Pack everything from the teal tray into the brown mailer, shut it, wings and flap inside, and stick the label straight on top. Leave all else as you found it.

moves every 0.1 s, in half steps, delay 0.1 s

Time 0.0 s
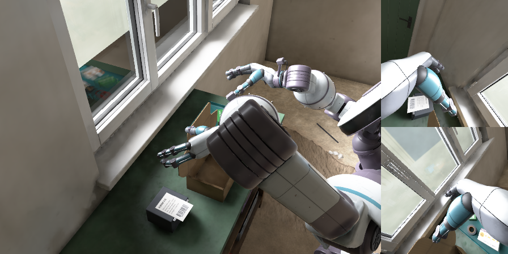C542 R539699531409540489491507599119t521486652i530630654m506630655e666752552 L487692442428551547555500583119t521513652i530370654m506370654e524602352

hold
R500496500e494506494 L500496500
R500488500e481518482 L500488500e500490497
R501478499e472520471 L501476499e501480496
R501468499e470512468 L501466499e503470497
R500458500e470500468 L501458499e504462496
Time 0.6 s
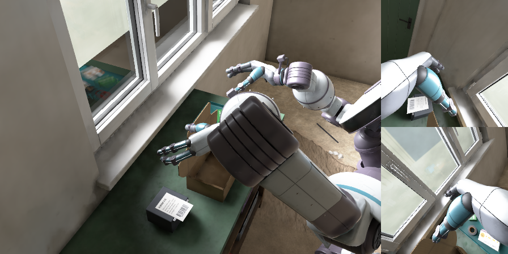C542 R540695531409540488491507599119t521486652i530630654m506630655e662755549 L487688442428551547555500583119t521513652i530370654m506370654e525600352

R500450500e465490470 L500450500e507458493
R500446500e464484471 L500446500501500501500e510458490
R499452499e473482477 L500452500e507460493
R499458499e481480479 L500458500e504462496
R500458500501500501500e485478481 L500460500e504462496
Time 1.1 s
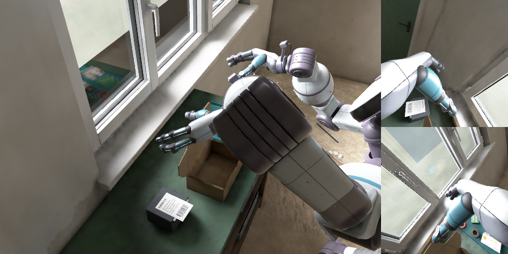C542 R540682531409540489491507599119t521486652i530630654m506630655e653751541 L487675442428550548555500583119t521513652i530370654m506370654e527589350

R500458500e484476482 L500458500e504462496
R500460500e485476481 L500458500e504462496
R500458500e484472482 L500456500e504462496
R500460500e487472482 L500460500e503462497
R499460499e485472481 L500460500e503462497
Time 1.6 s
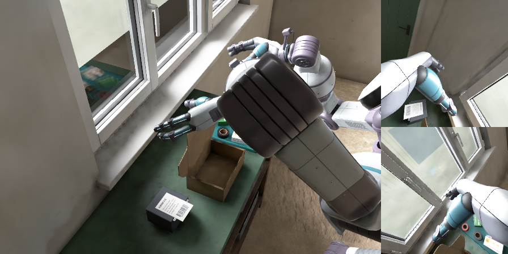C542 R540670531409539489491507599119t521486652i530630654m506630655e649745536 L487663442428550548555500584119t521513652i530370654m506370654e528578348

R499460499e488472480 L500460500e501462499
R501458499e491470480 L501458499e501460499
R501456499e488468478 L501456499e503458497
R500456500e490468476 L500456500e501458499
R500456500e490468473 L500456500e501458499
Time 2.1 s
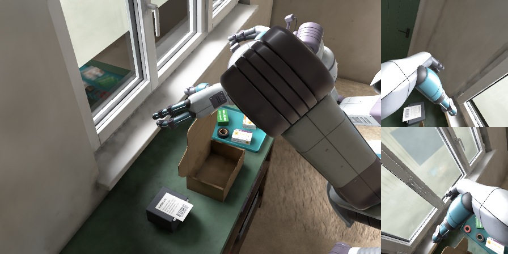C542 R540658530409539489491507599119t521486652i530630654m506630655e645736531 L487652442428550548555500583119t521513652i530370654m506370654e529567348

R500458500e489468471 L500456500e501458499
R500460500e489470468 L500458500e501458499
R500464500e491474463 L500464500e499462501
R499472501e496478458 L499472501e496464507
R497486500e499488455 L499484501e493470510
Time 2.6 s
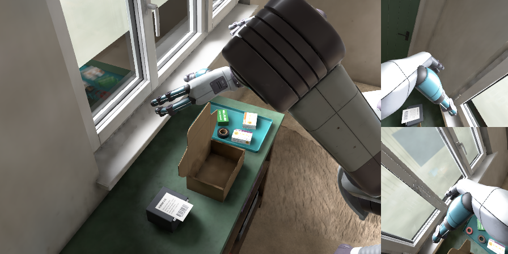C542 R540648530409539489491507599119t521486652i530630654m506630655e643728523 L487641442428550548555500584119t521513652i530370654m506370654e529556347

R499500501499500499500e492502459 L499496501499500499500e493486507
R499506501e487510473 L499504501
R499502501
hold
R501494499
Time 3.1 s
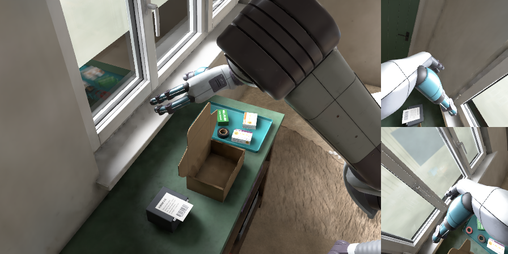C542 R539647531409540488491508599119t521486652i530630654m506630655e641728514 L487640442428551547555500584119t521513652i530370654m506370654e527553350

L501498499
B499500505
B498500519
B497499537
B496499551
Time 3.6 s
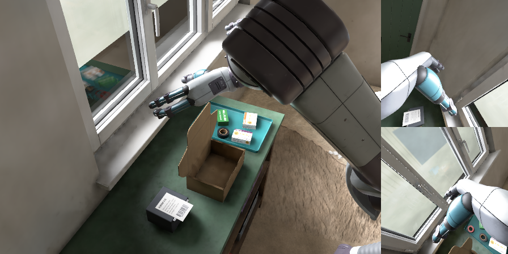C542 R535647527410540485487508599119t521486652i530630654m506630655e639728514 L486640436426551544552500586119t521514652i530370654m506370654e529553346

B496499554
B496499547
B497500532
B499500513
hold
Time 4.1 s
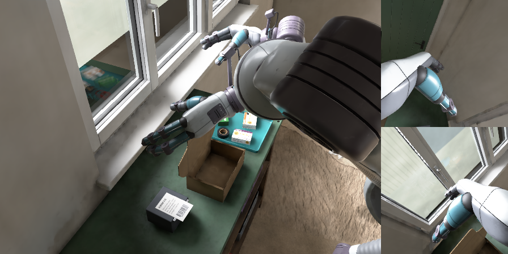C542 R516647504413540471471507596119t521486652i530630654m506630655e620728509 L482640406420551532538500593119t521514652i530370654m506370654e540553325

hold
hold
hold
hold
hold
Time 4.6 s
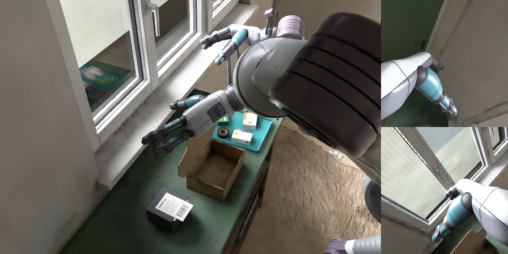C542 R517647505413540471472507596119t521486652i530630654m506630655e619728509 L482640408420551532538500593119t521514652i530370654m506370654e540553325

hold
hold
hold
Ri498500500m500490500
Ri496500500m500463493
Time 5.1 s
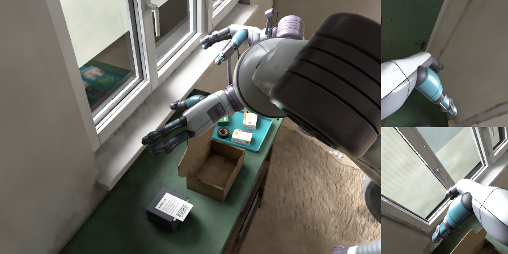C542 R517647505413540471471507596119t521486652i530630654m506630655e619728509 L482640408420551532538500593119t521514652i530370654m506370654e540553325

Ri493500499m501435468
Ri493500499m502438450
Rm503463448
Ri498500500
hold
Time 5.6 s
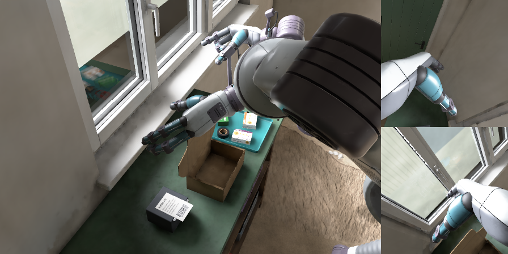C542 R517647505413540471471507596086t521486652i521629653m508556601e619728509 L482640408420551532538500593119t521514652i530370654m506370654e540553325

Rm500499496
hold
Li498500500m500510500
Li496500500m500537493
Li493500499m501565468
Li494500499m502562450
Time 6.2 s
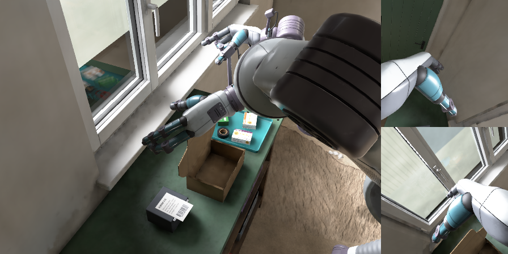C542 R517647505413540471471507596085t521486652i521629653m508554593e619728509 L482640408420551532538500593119t521514652i529370654m506376654e540553325

Lm503537448
hold
Li499500500
Lm500501496
hold
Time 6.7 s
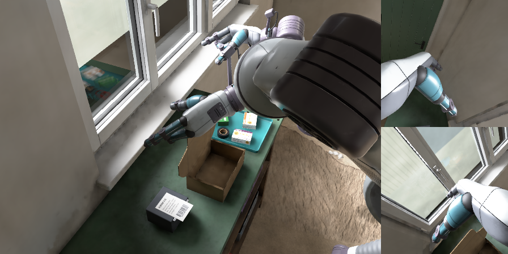C542 R517647505413540471471507596085t521486652i521629653m508554593e619728509 L482640408420551532538500593085t521514652i522370653m508445595e540553325

hold
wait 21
L498498497503498500500
L497498495508498501500
L495496493511496502500
L493494490512494504500e505500489
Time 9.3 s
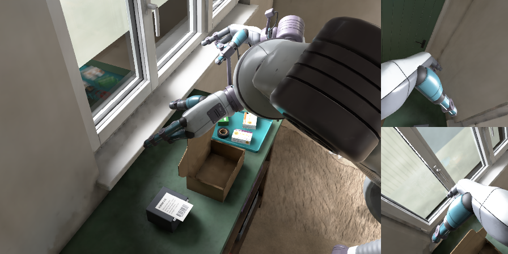C542 R517647505413540471471507596085t521486652i521629653m508554593e619728509 L482640407420549533537497593085t521514652i522371653m508446593e540553324

L493492490515494504500e508498487
L492492489518494502500e505502479
L491490487521492502500e504504475
L490490482525490504500e504506475
L488492479528490505500e506510474
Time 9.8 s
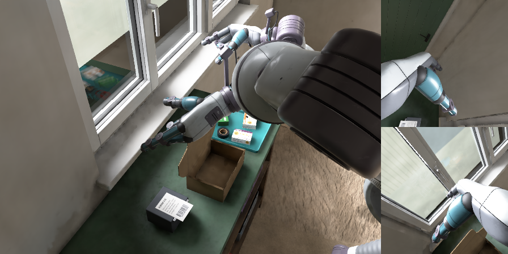C542 R517646505413540471471507596085t521486652i521629653m508554593e619728509 L480637405416542535531484594085t521514652i522371653m508446593e541554319

L487488478529488507500e507508468
L487490478531486505500e504510468
L486490476535486505500e508510465
L486490473538484505500e508512463
L487490470539484507500e507514458
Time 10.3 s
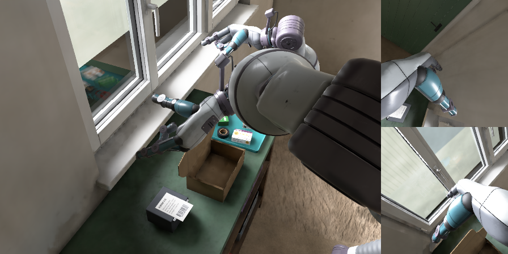C542 R517647505413540471471507596085t521486652i521629653m508554593e619728509 L475633398410526535521455587085t521514652i522371653m508446593e543556310

L485490469541484506500e509516457
L486490466545482505500e511518456
L486494466548480506500e509522454
L488496465549478504500e509524454
L488498465549478504500e511526453
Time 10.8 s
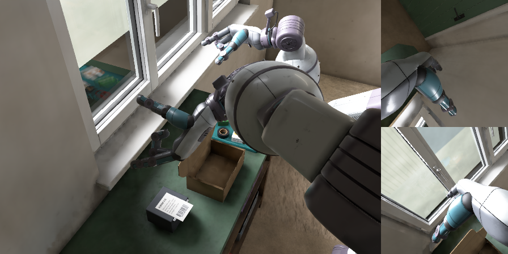C542 R517647505413540471471507596085t521486652i521629653m508554593e620728509 L471630389404508525510423563085t521514652i522371653m508446593e545561298

L488498465552478505500e510530451
L488502465554476504500e510532451
L490504465558476503500e512534450
L491508467560476502500e510538449
L490510468560474502500e510540451
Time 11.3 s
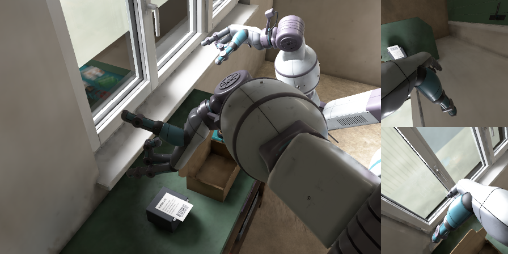C542 R517647505413540471471507596085t521486652i521629653m508554593e619728509 L467630378400497504504402517085t521514652i522371653m508446593e547569285

L492516471560474499500e508542453
L493518476562474498500e508548453
L495516479564474497500e509548454
L495522482565474496500e508554455
L496520488567474495500e508554455
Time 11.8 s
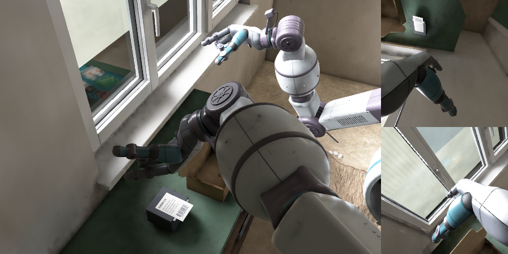C542 R517647505413540471471507596085t521486652i521629653m508554593e619728509 L465635370403505478504408460085t521514652i521371653m508446593e549581272

L497526492568474492500e506558459
L499524498568474489500e505560462
L499526506568474489500e502564464
L501522512570474488500e501566467
L503522518569476483500e500568468
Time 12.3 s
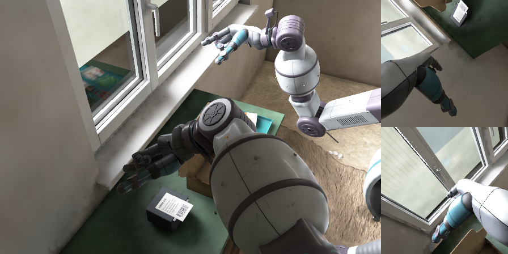C542 R517647505413540471471507596085t521486652i521629653m508554593e619728509 L465643369412533465515450415085t521514652i521371653m508446593e551596262

L502518523569478483500e498570472
L502516528569478481500e497570478
L504514534568480479500e495572482
L505510538568482479500e496574483
L505504543569482476500e494574485
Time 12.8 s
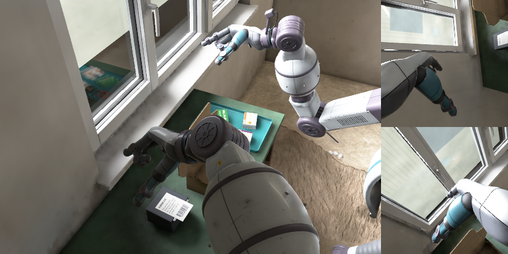C542 R517647505413540471471507596085t521486652i521629653m508554593e619728509 L467649377429568481531506405085t521514652i521371653m508446593e550614255

L508500546568484475500e490576490
L509494548567486473500e488574496
L510490549565488471500e487576499
L510486549564490470500e483572504
L511484551563492468500e481570508
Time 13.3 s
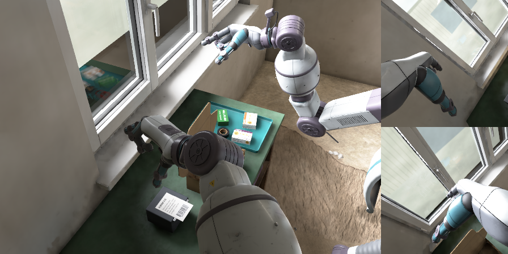C542 R517646505413540471471507596085t521486652i521629653m508554593e619728509 L470648390448584517550546426085t521514652i521371653m508446593e547632253

Re496500501 L512476552562494466500e484564511
L514480551559496466500e481564515
L514466551559498466500e481564515
L512474548557500463500e479564522
L511478546554500462500e478566525
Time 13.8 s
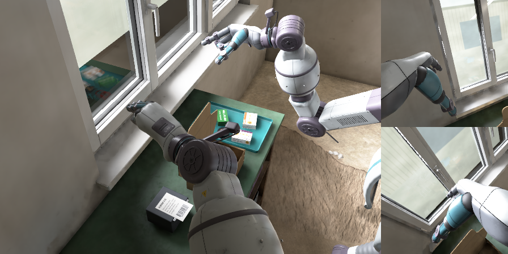C542 R517646505413540471471507596085t521486652i521629653m508554593e619728509 L475641405474575561571558460085t521514652i521371653m508446593e543650256

L508482546551502462500e478568528
L502498545548504461500e479572532
L495520542540502462500e481576535
L490538539529502468500e485574535
L488558535520502473500e491574536
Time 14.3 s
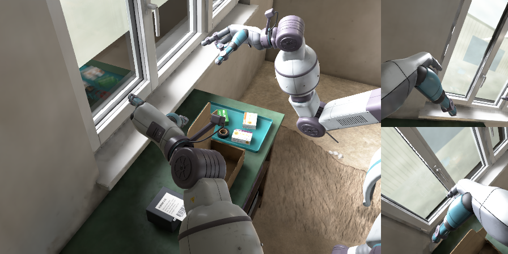C542 R517647505413540471472507596085t521486652i521629653m508554593e619728509 L478638419498546589590540482085t521514652i521371653m508446593e537668264

L483580531511500478500e497576534
L483594529503498481500
L487606526499498484500
L490612524494498487500e511568529
L493612522490498490500e512566528
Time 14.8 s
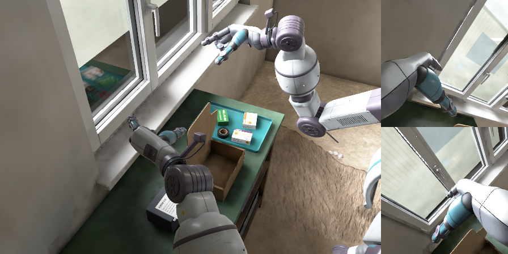C542 R517647505413540471472507596085t521486652i521629653m508554593e619728509 L474660427506537593596521485085t521514652i521371653m508446593e537687273

L497614519489498491500e516562526
R500500500 L503612518489498491500e519556523
L509606516489498491500e522552521
L512600514488500494500e521548519
L514594512488500494500e521544519
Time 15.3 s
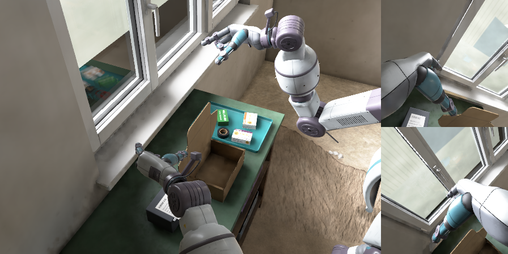C542 R516647505413540471471507596085t521486652i521629653m508554593e619728509 L475693433509545589598510485085t521514652i521371653m508446593e542704280

L515586511490500492500e521540517
L514574510491502494500e519534516
L516570509491502494500
L516560509492500496500
L515552507493500497500
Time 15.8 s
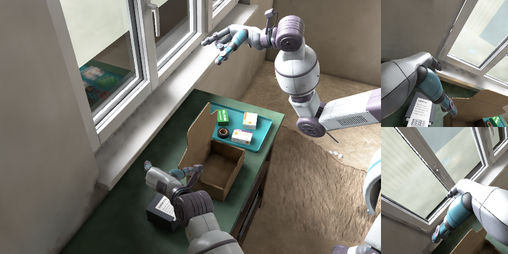C542 R517647505413540471471507596085t521486652i521629653m508554593e619728509 L479713435513552585598504483085t521514652i521371653m508446593e547714284

L513544505495502496500e514520510
L510532503
L507524503496500498500
L507518503
hold
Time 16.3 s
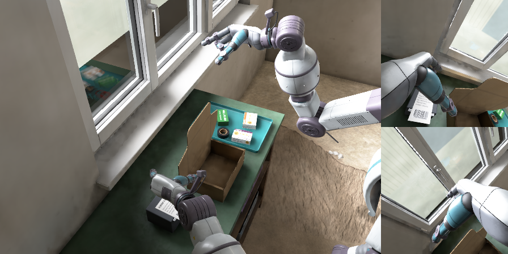C542 R517647505413540471471507596085t521486652i521629653m508554593e619728509 L482725436515555582598500482085t521514652i521371653m508446593e551719286

hold
hold
hold
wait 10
R507514503500502497500t500502501i500498501 L500502500t500498501i500508502
R515530507501506494500t500505501i500495501 L500504500t500495501i500512502
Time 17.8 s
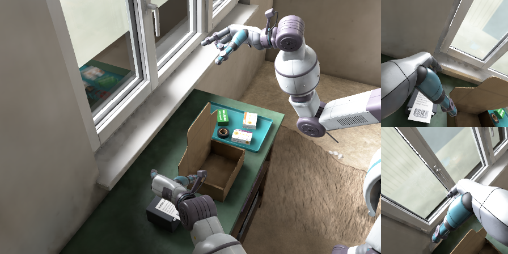C542 R517647505413540471472507596085t521486652i521629653m508554593e619728509 L482725436515556582598500482085t521514652i521371653m508446593e551719286

R525554512500508490500t500508501i500492501 L500504500t500492501i500514501
R533572516501512487500t500510501i500491501 Lt500490501i500512500
R540586518502514486500t500512501i500490501e568534499 Lt500488501i500510500
R541590520503514483500e573530500 L500500500i500510500
R541590520502514482500i500495500e571528494 L500502500i500511500
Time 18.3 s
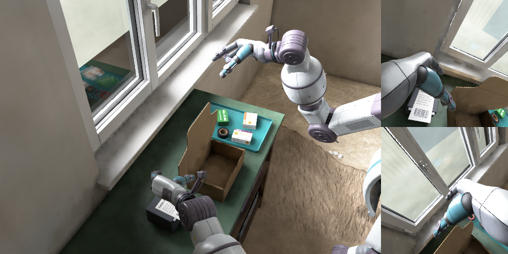C542 R524663509415548479481508598069t522497654i521618655m508554593e631735508 L482726436515556582598500482065t522503654i522389654m508446593e551720286

R543590519503516483500t500502498i500497500e570526492 Lt500498498i500511500
R541594517503516483500t500500499i500497500e571528489 L500504500t500496499i500505500
R541592520502514482500t500503500i500498500e568524489 Lt500492499i500505500
R539588521502514482500i500496500m500500499e565518488 Lt500490500i500504500
R537594521503516483500t500501500i500500499e567518487 L501502502t500489500
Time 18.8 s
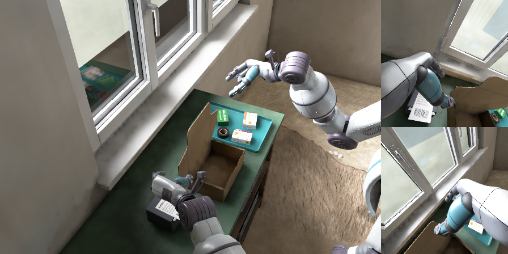C542 R536688514421561492496509600059t522503653i522611655m508554593e651743505 L482726436515556582598500482049t522493653i522402655m508446593e551720286

R532596521501516484500t500503500i500498500e566518486 Lt500489500
R530594523501514484500t499500500i500501500e560514485 L500502500t500498500i500503500
R530594525501514484500i500501500m500500501e557512484 Lt500495499i501509499m500500497
R529596524503514483500t500499500e553512482 L500504500t500499500i500501500m500499500
R529596524503514483500e549510483 Lt499500500
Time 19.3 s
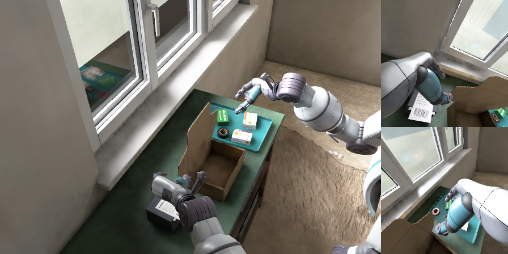C542 R545714521430572503511507599056t521505654i522610655m508554592e669747500 L482727436515556582598500482035t522482653i522408654m508446592e551720286

R529596524501514484500e545508483 L500502500t500498501m500500502
R529596524501514484500e542508483 L500506500t500497500i499498500
R528594522502514486500e536506485 L500514500
R528592522502512486500e531506485 L500534500
R525584522502512486500e524506486 L500552500
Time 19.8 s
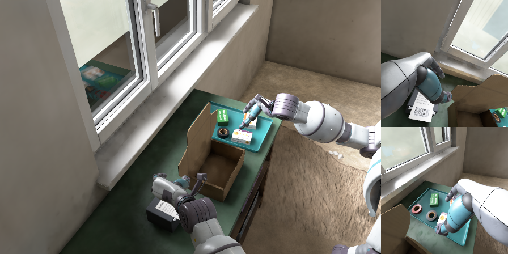C542 R554743529443581513525502597057t521505654i522611654m508554593e681749495 L482729436515556582598500482032t521478653i521406654m508446593e552720286

R519560516502510489500e514502488 L500546500
R511538509501506494500e507500493 L500530500
R505520504500502497500 L499516498499500498500
R503510500 L499508498
hold
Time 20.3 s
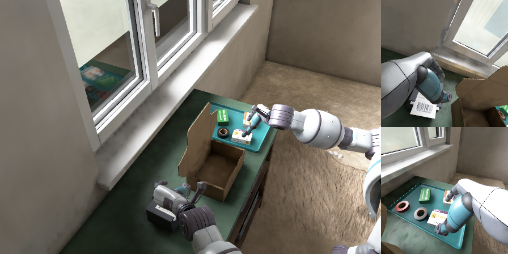C542 R558756532449585517531500595057t521505654i522611654m508554593e685750493 L482738436515556582598500482032t522478653i521406654m508446593e555723287

hold
hold
R497510502i500497500
R494522502t500504500i500494500
R492538503i500494500
R489548505i500494500
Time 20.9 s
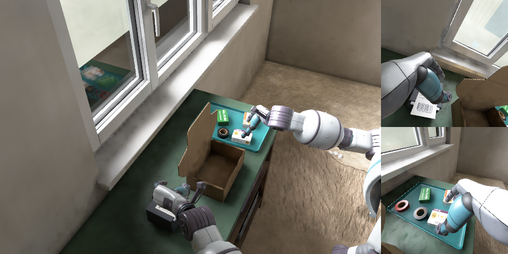C542 R557758532449585516531500595055t522505654i522608654m508554593e685750492 L482738436515556581598499482032t522478653i521406654m508446593e555723287

R489550505t500503500i500494500e501504492
R491546501t500503500i500494500e502502496
R496534501t500503500i500495500e502502496
R497522502t500504500i500495500e499502496
R498510501t500504500i500495500e499500498
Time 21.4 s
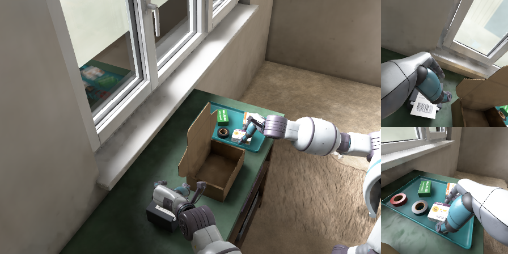C542 R555770533450585516530500595046t522511654i522599654m508554593e686751490 L482738436515556581598499482032t522478653i521406654m508446593e555723287

Rt500504500i500495500
Rt500504500i500495500
Rt500504500i500496500
Rt500501500i500499500
Rt500506499i500494499m500500498
Rt500512499i501489499m501499496
Rt501515499i502485498
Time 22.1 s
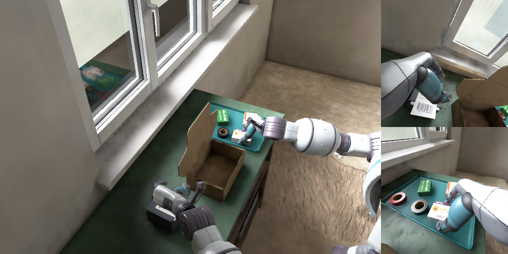C542 R554771533449585516531500595038t521516653i522594654m508554592e686751490 L482738436515556581598499482032t522478653i521406654m508446593e555723287

Rm500500496
Rt501517498i502484497m500500496
R500498500m500500496
R500486500m500500496
R499472498i502484497m500500496
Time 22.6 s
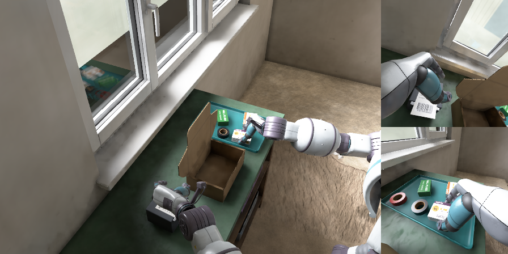C542 R554771533449585516531500595035t521517653i522592654m509554586e686751490 L482738436515556581598499482032t522478653i521406654m508446593e555723287

R494458492502494499500
R490450482502488499500m500500496e495490521
R482450471500478500500e498486528
R475456461498470501500e501486529
R471462455498466501500m500502498e502486528
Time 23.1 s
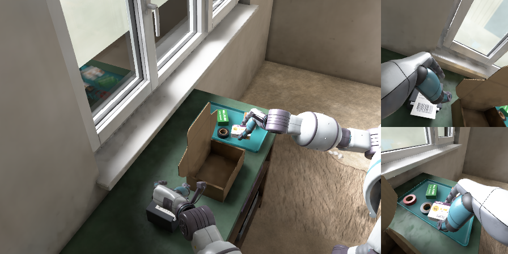C542 R551759528448585511519499598036t521517653i522592654m509554580e684749494 L482738436515556582598499482032t522478653i521406654m508446593e555723287

R471462455500464500500e499484530
R471460455500464500500e499482533 L500500500
R470462453498464501500e494482533
R468462451498464501500e491480533
R468464451498464501500e487482534
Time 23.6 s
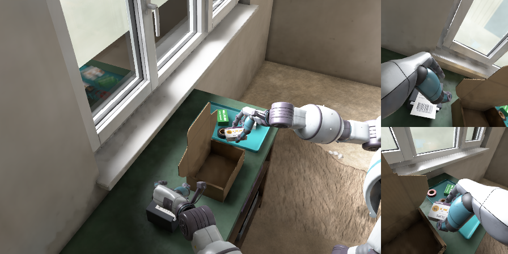C542 R544750516448585496489499599036t521517653i522592654m509556579e683745502 L482738436515556582598499482032t522478653i521406654m508446593e555723287

R468466451498464501500e487482534
R468474451498462501500
R466484451498462501500
R466498448498464501500
R465508446498464501500
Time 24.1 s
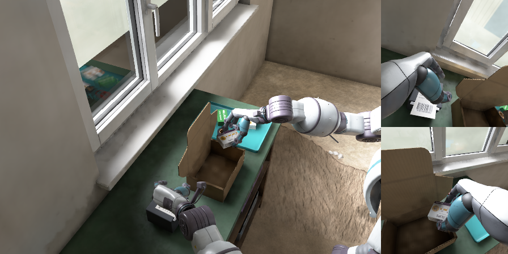C542 R535743502452585479457499590036t521517653i522592654m509556579e679741510 L482738436515556581598499482032t522478653i521406654m508446593e555723287

R463512448498464501500e479486522
R463514448498464501500
R463512448498464501500
R462512446497464502500
R461512444497464502500
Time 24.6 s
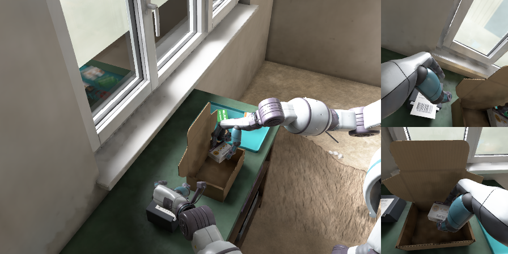C542 R526746487463586464430499571036t521517653i522592654m509556579e672738514 L482738436515556581598499482032t522478653i521406654m508446593e555723287

R462512449498466501500
R465510454498468501500
R475508464498476501500e468486513
R484506477498484501500
R493502490
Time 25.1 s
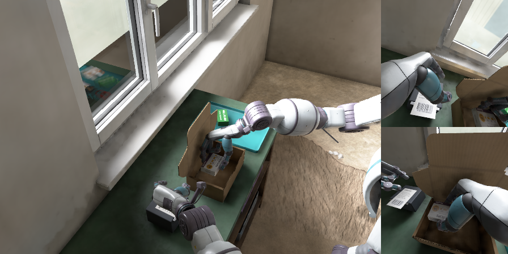C542 R517750473475585454412499547036t521517653i522592654m509556579e661735517 L482739436515556581598499482032t522478653i521406654m508446593e555723287

R498502494
hold
hold
hold
R500510500
R500524500
